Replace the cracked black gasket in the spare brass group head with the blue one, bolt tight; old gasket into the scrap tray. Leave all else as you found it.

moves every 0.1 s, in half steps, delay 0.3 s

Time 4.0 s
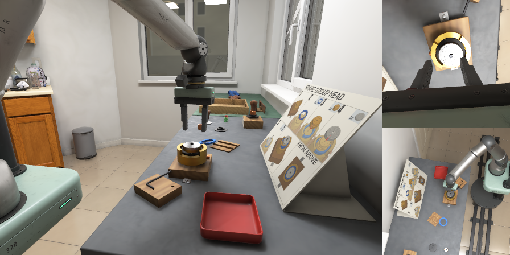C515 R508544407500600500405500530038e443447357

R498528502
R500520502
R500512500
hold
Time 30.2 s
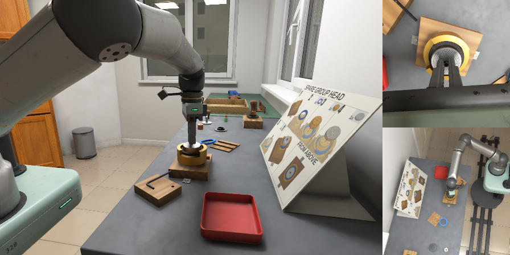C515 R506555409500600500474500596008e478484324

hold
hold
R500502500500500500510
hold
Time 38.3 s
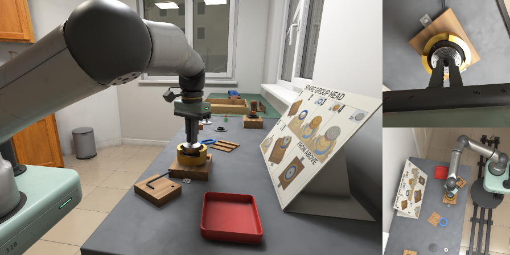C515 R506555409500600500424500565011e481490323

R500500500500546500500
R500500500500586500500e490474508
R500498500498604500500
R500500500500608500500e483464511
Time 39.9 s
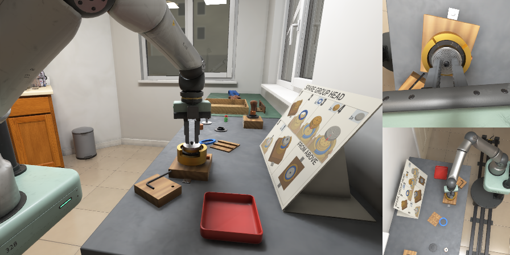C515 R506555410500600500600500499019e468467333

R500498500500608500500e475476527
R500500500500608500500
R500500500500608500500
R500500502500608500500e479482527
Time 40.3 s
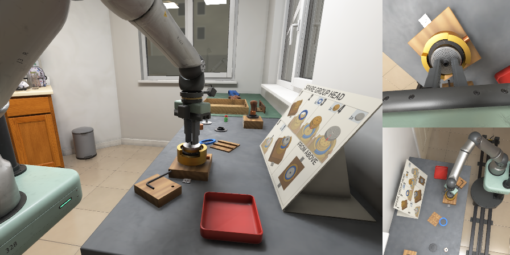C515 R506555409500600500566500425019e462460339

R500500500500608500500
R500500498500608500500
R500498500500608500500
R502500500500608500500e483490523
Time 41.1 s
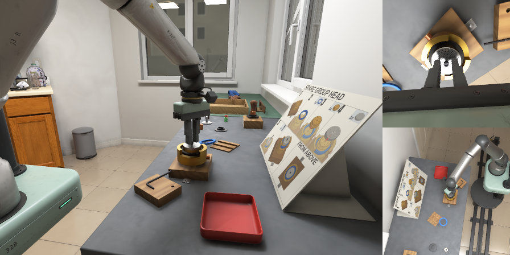C515 R506555409500600500419500442019e452452352

R500498500500562500500
R500500500
R500500500498502500500
Re504502494
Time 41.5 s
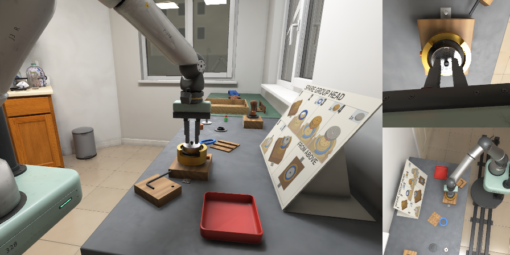C515 R506555409500600500402500519019e448450358

hold
hold
R500502500500500500481
hold
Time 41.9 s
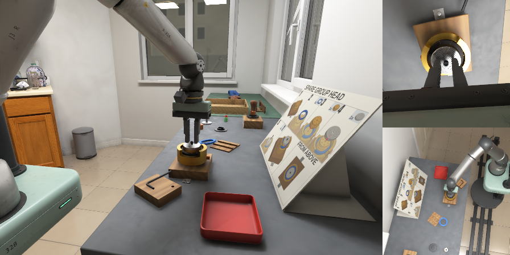C515 R506555410500600500404500528019e448450358

R500500500
hold
R500500500500492500500
R500500500500454500500
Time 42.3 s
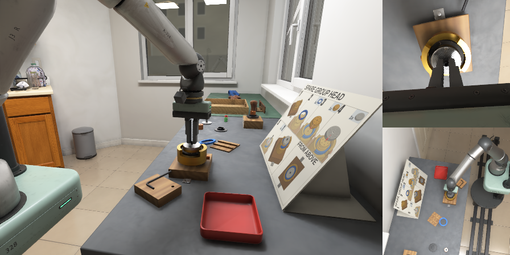C515 R506555410500600500404500528009e448450358

R500500500502414500500
R500500500502396500500
R500500500500394500500
R500500500500394500500e521512471
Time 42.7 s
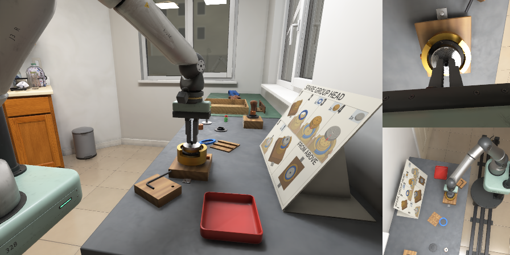C515 R506555410500600500401500513009e449450357

R500500500500392500500
R500500500500392500500
R500500500500394500500
R500500500500394500500e525518469
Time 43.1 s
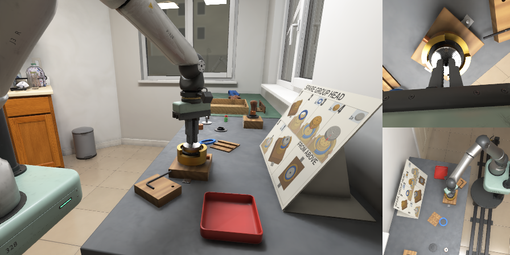C515 R506555410500600500422500437009e452452351

R500500500500392502500
R500500500500392502500
R500500500500394500500
R500500500502394500500e525524469
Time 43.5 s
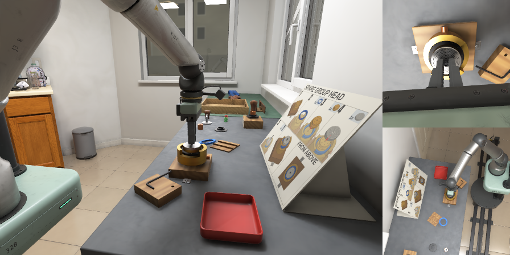C515 R506555410500600500494500400009e457455345

R500500500502394500500
R500502500500394500500e527530471
R498502500500400500500
R500500500500438500500
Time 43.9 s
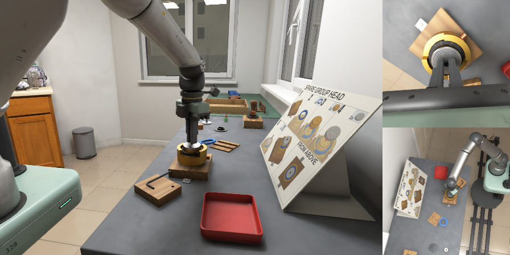C515 R506555410500600500570500428009e462460339

R500500500
hold
R500500500500500500500
R500500500
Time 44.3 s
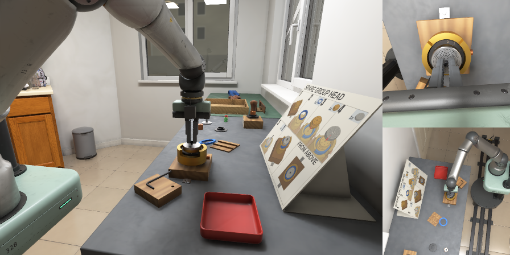C515 R506555409500600500599500488009e467465334

R500500500500496500500
R500500500500472500500
R500500500500446500500e517520485
R500500500500434500500
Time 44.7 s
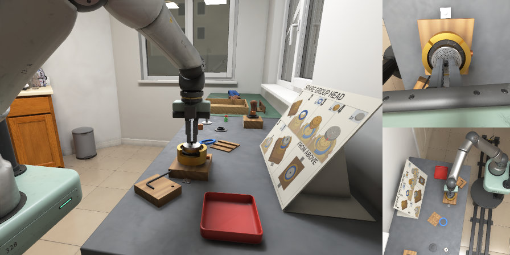C515 R506555410500600500599500489009e467465334

R500502500500438500521
R500500500500462500500
R500500500
R500500500500498500500
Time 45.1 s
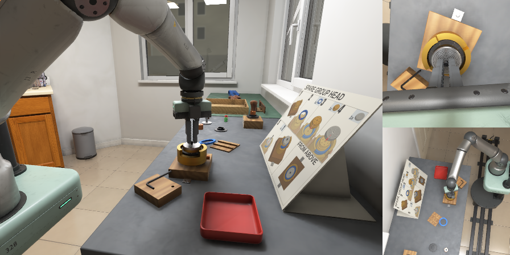C515 R506555409500600500596500529011e469469331

R500500500500508498540
R500498502500546492540
R500498506501586486515e467458529
R502498506503604482500
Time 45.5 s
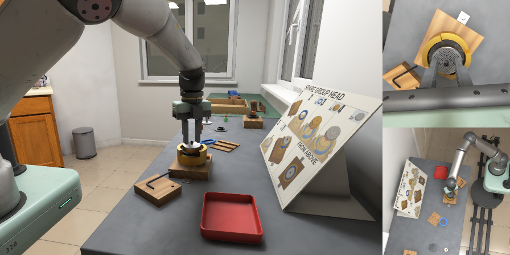C515 R506555409500600500592500539045e470470330

R504500504507606480500e456452538
R502500500511606478500
R504502498515606479500
R502502498519606479500e454464536
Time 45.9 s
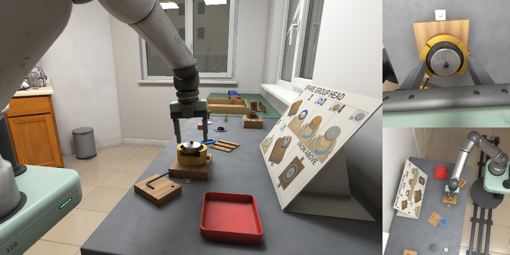C515 R506555410511599498596489476075e464462336

R502502496523604477500
R502502496525602475500
R500504496527596477500e462478534
R500510496523570483500
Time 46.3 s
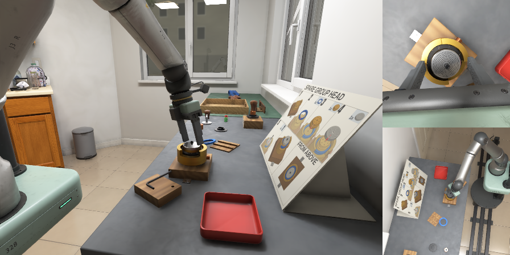C515 R507555410525597495546484412075e454453345

R500516496514540491500
R498516500506516496500
R500514500500504500460
R500508500500500500460
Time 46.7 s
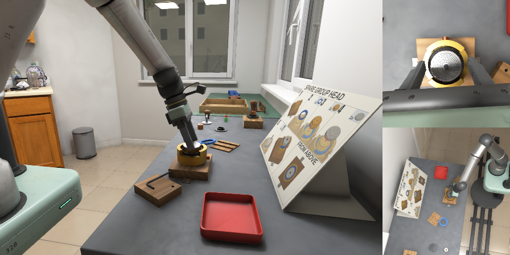C515 R507557409536593493485499401075e446448352

R500502500500500500460
R500502500500500500490
R500502500500500500490
R500502500500500500490
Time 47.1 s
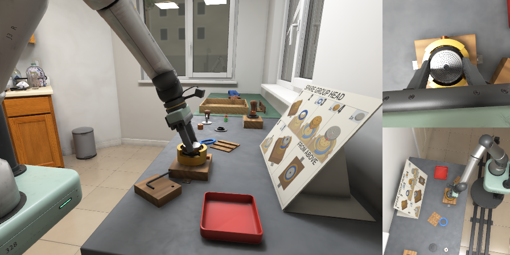C515 R507559409537593493481500402057e446449354

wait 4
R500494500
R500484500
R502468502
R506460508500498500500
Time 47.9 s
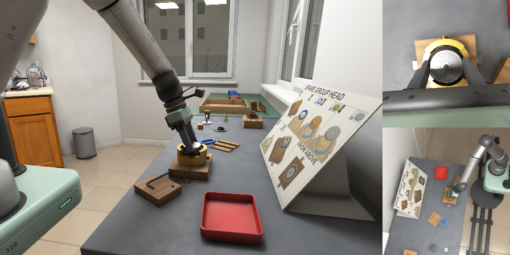C515 R507559409537593492480500402057e446449354

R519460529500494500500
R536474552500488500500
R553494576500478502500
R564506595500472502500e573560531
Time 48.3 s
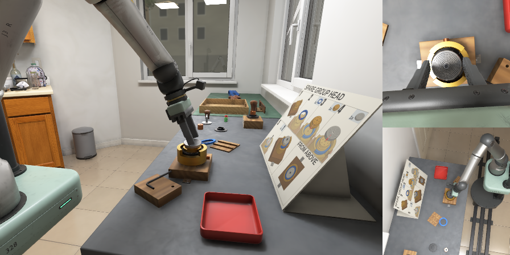C515 R508552411537593493482500402058e444447353

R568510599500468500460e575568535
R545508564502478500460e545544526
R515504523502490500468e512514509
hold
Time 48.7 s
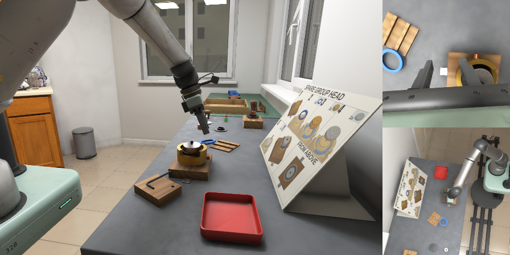C515 R520551428536593499499499400046e455456358

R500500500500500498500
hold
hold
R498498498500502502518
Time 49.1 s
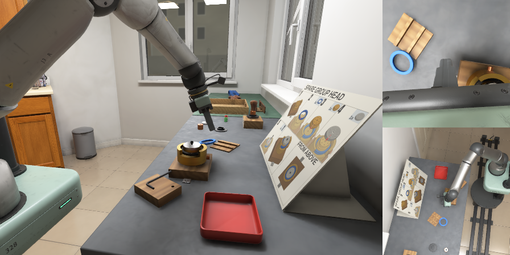C515 R524552434536593502506500400000e461461361

R487486483504514508500
R475476465509528514500
R464480448511544522500
R457490440513558529500
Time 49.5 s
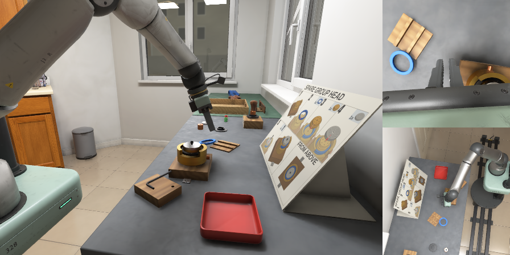C515 R524551433535594502504500400018e461461361

R451496434511564532500
R451498434507562532500
R456502442503552526500e489488466
R464502450501538520500e489488470
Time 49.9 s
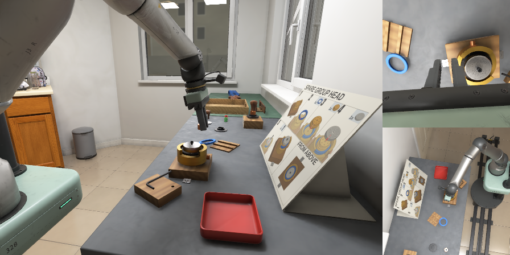C515 R515547422518598501467507406018e456456354

R479500469499520512500
R492500490
hold
hold
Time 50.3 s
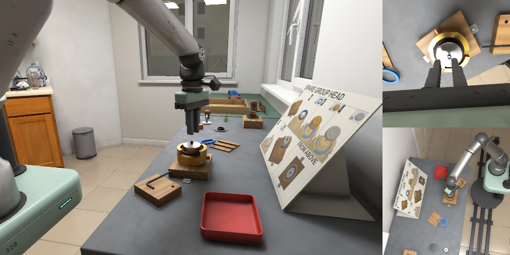C515 R506547410501600500436501423018e453452347

R500518500
R500536500
R500536502
R500526502
